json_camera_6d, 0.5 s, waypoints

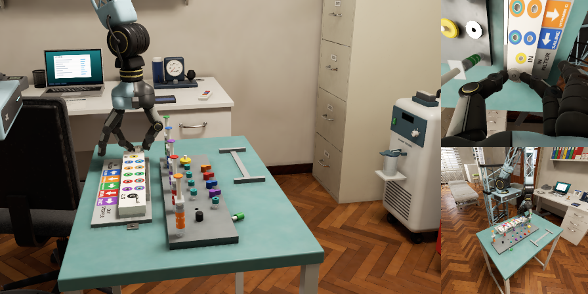R -229 -11 1231, 1 94 34, -98 8 -17, 22, tips 0 -25 176, 30 94 176, 0 20 178, -30 94 177. Camera 466, -1 -94 -34
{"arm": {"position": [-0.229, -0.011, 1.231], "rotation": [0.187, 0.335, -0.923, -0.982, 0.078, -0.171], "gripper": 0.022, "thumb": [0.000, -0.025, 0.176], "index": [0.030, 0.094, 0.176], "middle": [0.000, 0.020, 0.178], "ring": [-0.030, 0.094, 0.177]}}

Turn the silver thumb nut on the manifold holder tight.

{"arm": {"position": [-0.229, -0.011, 1.231], "rotation": [0.663, 0.250, -0.705, -0.748, 0.237, -0.620], "gripper": 0.027, "thumb": [0.000, -0.027, 0.176], "index": [0.030, 0.094, 0.176], "middle": [0.000, 0.023, 0.178], "ring": [-0.030, 0.095, 0.176]}}
